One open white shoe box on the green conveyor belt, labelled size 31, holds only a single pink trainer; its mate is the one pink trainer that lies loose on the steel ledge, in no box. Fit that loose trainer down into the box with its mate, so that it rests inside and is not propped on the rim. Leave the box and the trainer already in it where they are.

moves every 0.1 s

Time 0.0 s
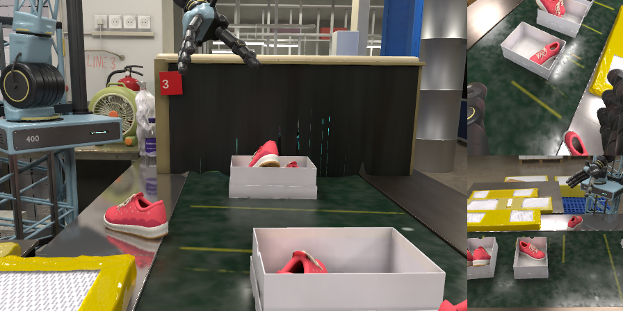C510 R496493516531569434412496453152t500408676i530590678m500590678r470590678e375389580

hold
R492508502501499502500t500503500i500497500m500497500r500497500
R480520505503497506500t500507500i500493500m500493500r500493500
R469530507504495510500t500510500i500490500m500490500r500490500
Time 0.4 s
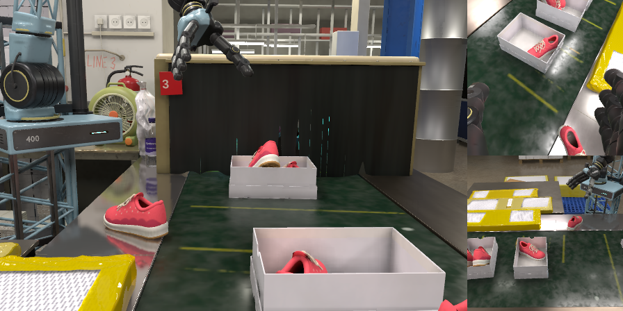C510 R490499518529572437413492451148t500413677i530584679m500584679r470584679e373389580

R461538509505493513500t500510499i500490499m500490499r500490499
R457543510506493514500t500509499i500490499m500490499r500490499
R456544510507493515500t500507500i500490500m500490500r500490500
R457544510507493515500t500507500i500490500m500490500r500490500
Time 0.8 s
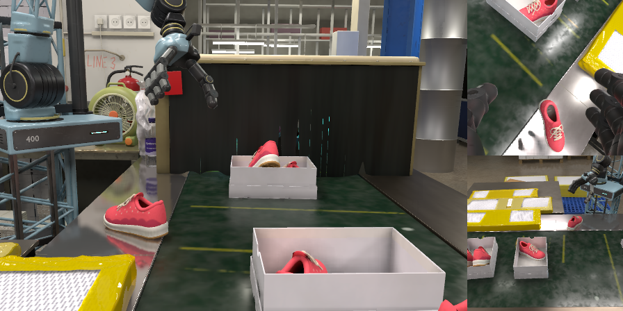C510 R472517522520582446422480440125t500423676i530571678m500571678r470571678e370388580

R458544509506493515500t500507500i500495500m500495500r500495500
R459545509506493514500t500507500i500495500m500495500r500495500
R459547509507493514500t500508499i500495500m500495500r500495500
R461549508507493515500t500500501i500497500m500497500r500497500
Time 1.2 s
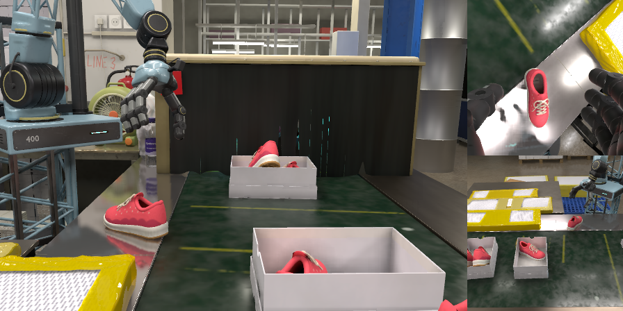C510 R454538527508589456435471430109t500432676i530564678m500564678r470564678e373389578

R465550506506493515500t500511501i500491500m500491500r500491500
R474547503506494513500t500499500i500499500m500499500r500499500
R484541500505496510500t500503499
R491527499503497507500
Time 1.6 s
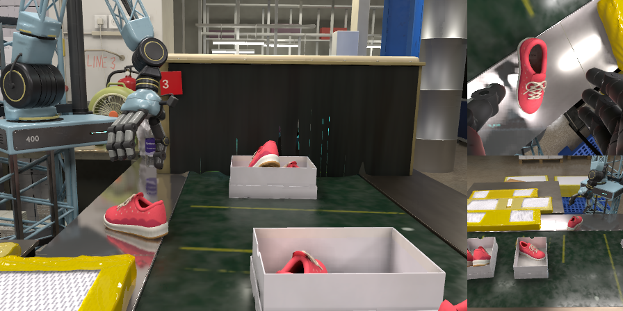C510 R444557528495593463446466423105t500434676i530562678m500562678r470562678e387393570

R497511500
R499501501
hold
Ri500499500m500499500r500499500
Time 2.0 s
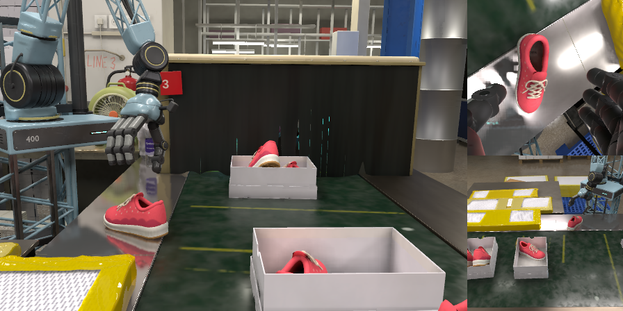C510 R443558528494593463447466422104t500435676i530563678m500563678r470563678e390394569

R500506499t500503500i500496500m500496500r500496500
R500517497t500507500i500492500m500492500r500492500
R501528495t500510500i500490500m500490500r500490500
R501535495t500510500i500489500m500489500r500489500e539517492
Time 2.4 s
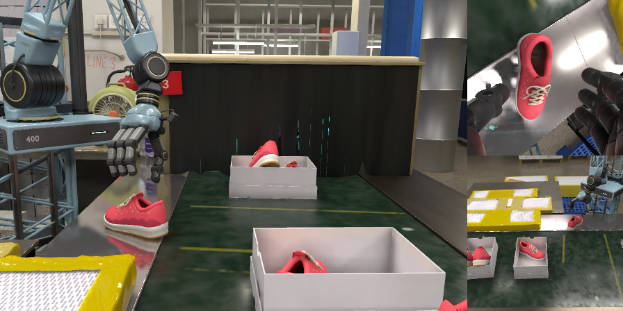C510 R444566527494593463447466422089t500442676i530554678m500554678r470554678e397397566

R500538495t500508500i500495500m500495500r500495500e542520494
R500538495t500506500i500496500m500496500r500496500e541522496
R499533495t500498500e536520499
R499526497t500510499i500490499m500490499r500490499e530517501
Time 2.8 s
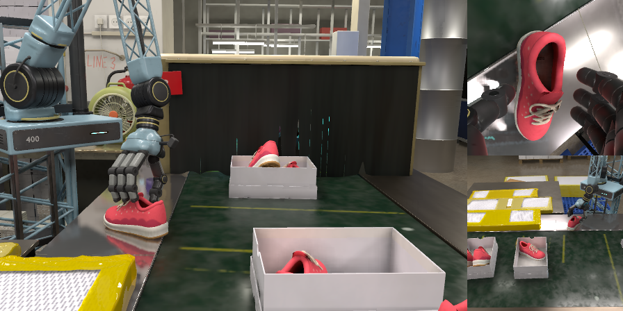C510 R444582524494593463447466422079t500447676i530549678m500549678r470549678e415406563

R499519498500500500500t500503500i500499500m500499500r500499500e523513502
R499513498t500510499i500496500m500496500r500496500
R500507499t500499500i500503500m500503500r500503500
Rt500498500
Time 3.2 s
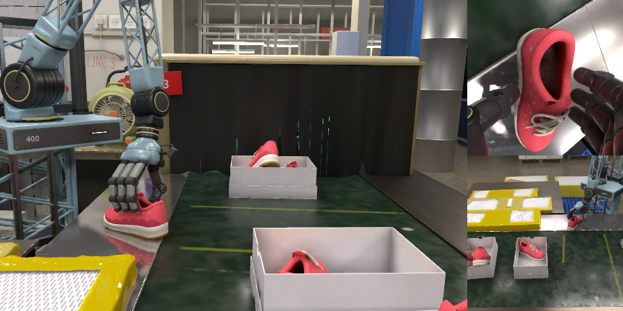C510 R443587524494593463447465422070t500453676i530546678m500546678r470546678e422410564

R500500500i500503500m500503500r500503500
hold
Rt500501500i500500501m500500501r500500501
R500500500t500504500i500496500m500496500r500496500
Rt500505500i500495500m500495500r500495500
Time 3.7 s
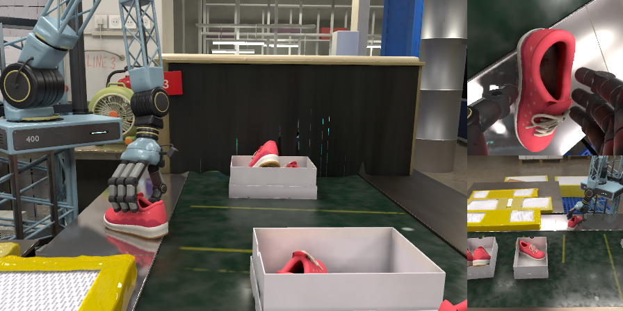C510 R443587524494593463447465422070t500452676i530546678m500546678r470546678e422410564

Rt500505500i500495500m500495500r500495500
Rt500505500i500495500m500495500r500495500
Rt500505500i500495500m500495500r500495500
Rt500505500i500495500m500495500r500495500
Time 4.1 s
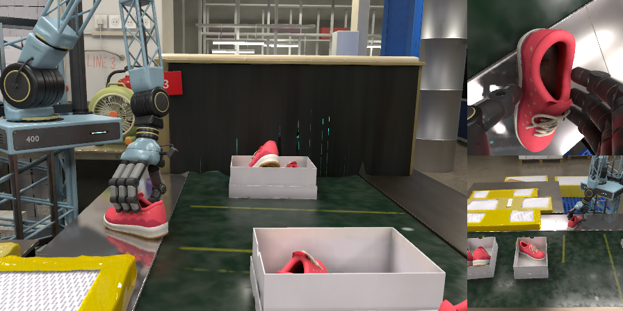C510 R443587524494593463447465422059t500458676i530540678m500540678r470540678e422410564

Rt500505500i500495500m500495500r500495500
Rt500505500i500499500m500495500r500495500
Rt500505500i500501500m500501500r500495500
Rt500501500m500501500r500495500
Rt500501500i500499500m500499500r500499500
Rt500509498i500495499m500494499r500496499
Rt500516496i500491498m500490498r500492498
Rt500520494i500489498m500489498r500489497
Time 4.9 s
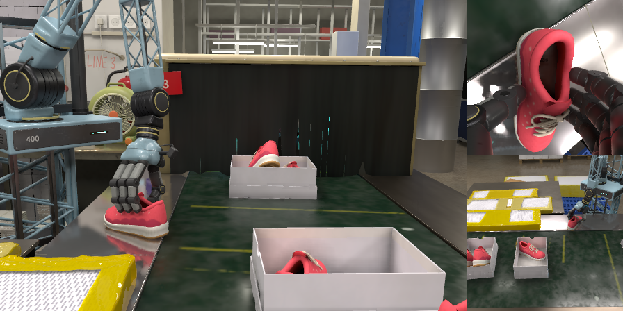C510 R443587524494593463447465422050t500464675i530537678m500537678r470535678e422410564

hold
Rt500519495m500489498r500489498
Ri500490498
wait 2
R500488500
R501471499
R508456493500496500500
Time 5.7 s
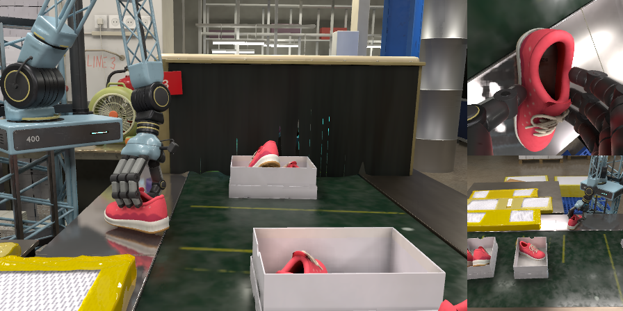C510 R444581524494593463447465422050t500464676i530537678m500536678r470534678e416406563

R518450486500491500500
R530452479500487500500
R537457474500484500500
R543465470500482500500
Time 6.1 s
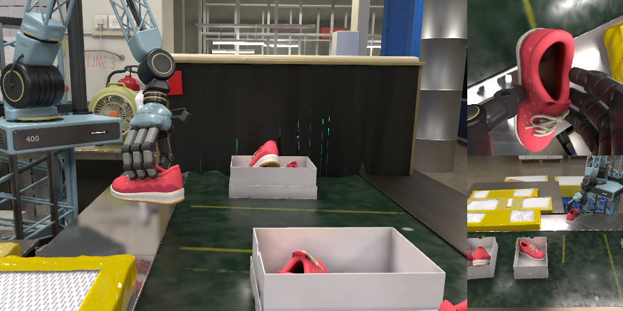C510 R455561516501593462462465414049t500464676i530537678m500536678r470534678e398398561

R547472468500482500500
R549479466500483500500e503505482
R550484465499483499500
R551488465499482499500
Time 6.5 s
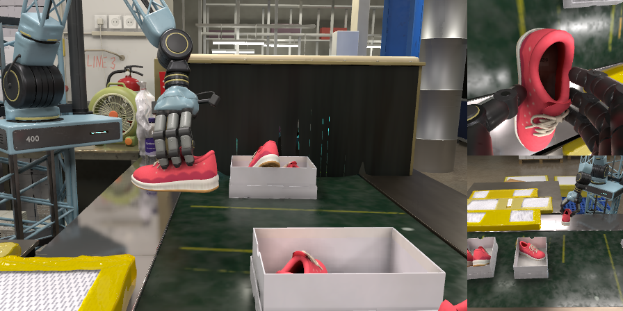C510 R476552502510593464485466407049t500464676i530537678m500536678r470534678e397400553

R551492464499482499500
R552495463500482499500
R553498464500482499500e515523462
R552499463499482499500
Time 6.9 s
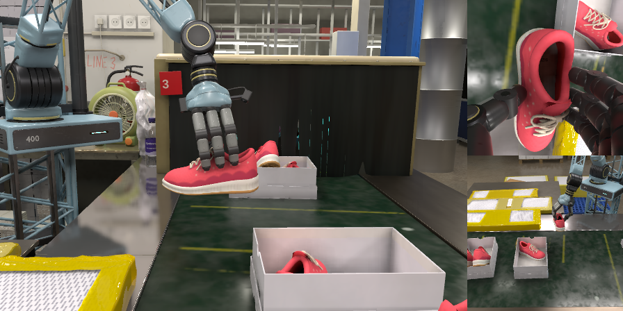C510 R498549486519593468510466406049t500464676i530537678m500536678r470534678e402408537

R552500464499482499500
R552500463499482499500
R552500463500482499500e514537457
R553500465500482499500
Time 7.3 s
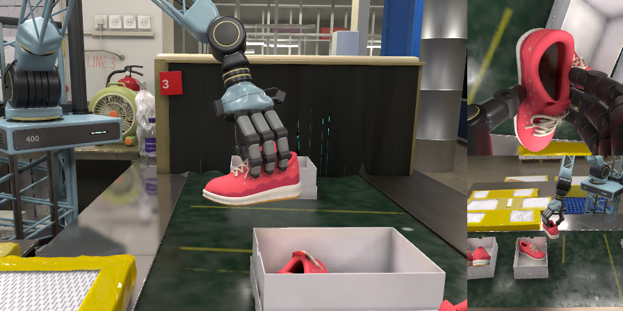C510 R520549470526593474535466412049t500464676i530537677m500536678r470534678e408423518

R552500466499483498500
R549501466499484498500e518546467
R546501468499485499500e522546476
R544502471499485499500e525547480
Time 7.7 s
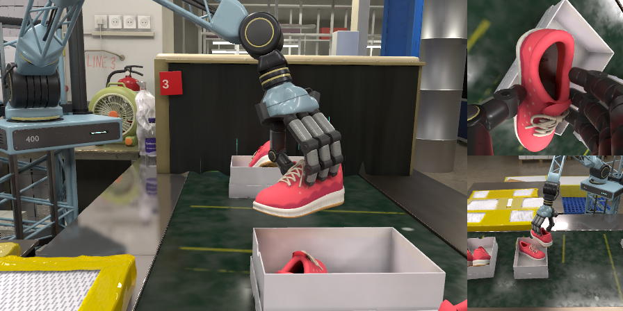C510 R541549455531593482555466423049t500464676i530537677m500536678r470534678e416443503

R541504474499486499500e524548483
R536506475499488499500e525548488
R533507478499489499500e526549493
R531508481499490498500e527548498
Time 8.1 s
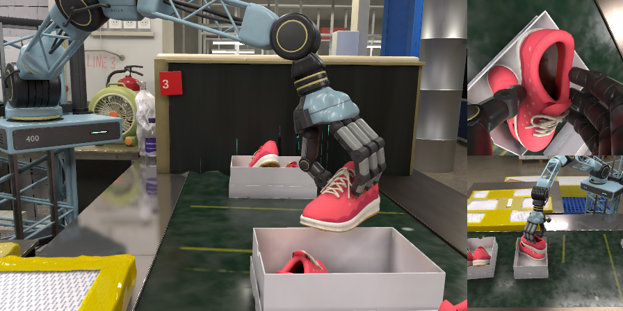C510 R556551445535593488568467435049t500464676i530537677m500536678r470534678e427464497

R527510482499492498500e528549501
R518508488499494499500e520537503
R508504495
hold
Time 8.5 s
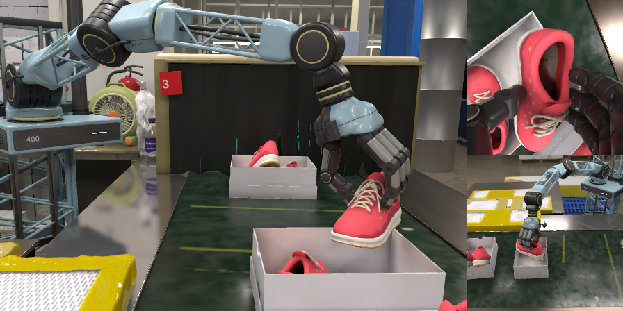C510 R564554439536593492574466442049t500464676i530537677m500536678r470534678e436480498

hold
R499501500
R499508503
R499516506499500501500e497506494
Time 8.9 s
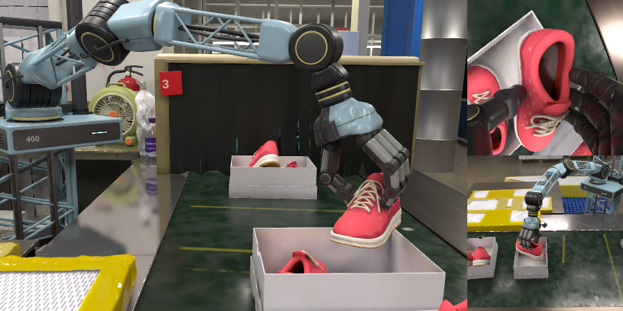C510 R564555440537593491573465442049t500464676i530537677m500536678r470534678e435479497

R500526506e498516490
R500531503499500501500e498519491
R499534501e500517494
R500532500
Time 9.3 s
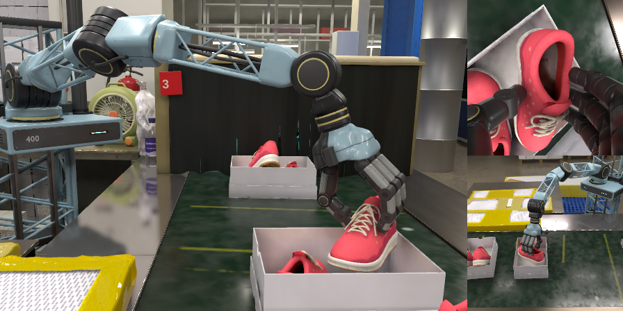C510 R564568441535593490574466442049t500464676i530537677m500536678r470534678e434486494

R500532500
R500529500
R499524500
R499518500
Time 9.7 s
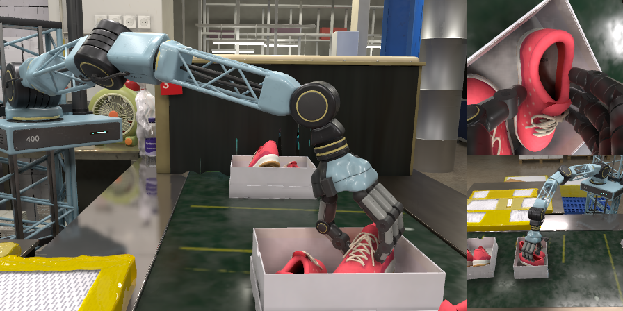C510 R564581441535593490574466442049t500464676i530537677m500536678r470534678e435493493

R499515500
R500513500
R500509500
R500506501
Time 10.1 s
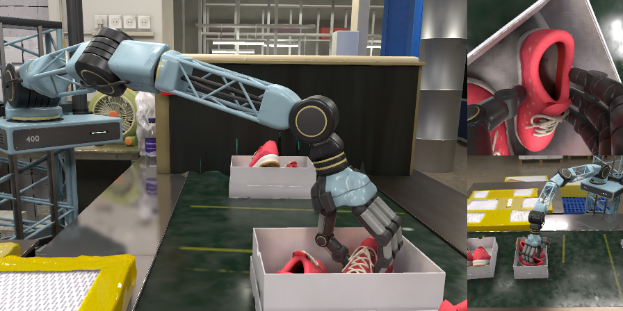C510 R564587441535593490574466442049t500464676i530537677m500536678r470534678e435496493

hold
hold
hold
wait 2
R500500500t500510498i500495500m500495499r500494499
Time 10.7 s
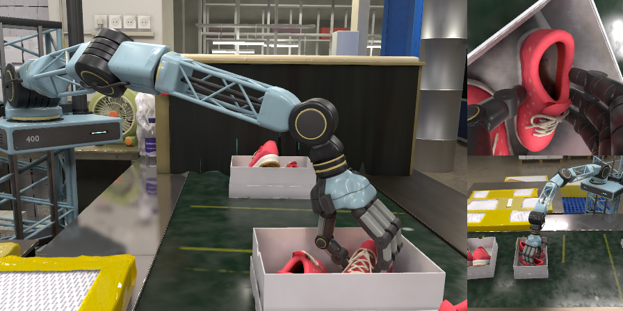C510 R564587441535593490574466442050t500464676i530537678m500536678r470534678e435497493

Rt500499500i500499500m500499500r500499500
Ri500501500m500501500r500501500
hold
Rt500500499i500501500m500501500r500501500
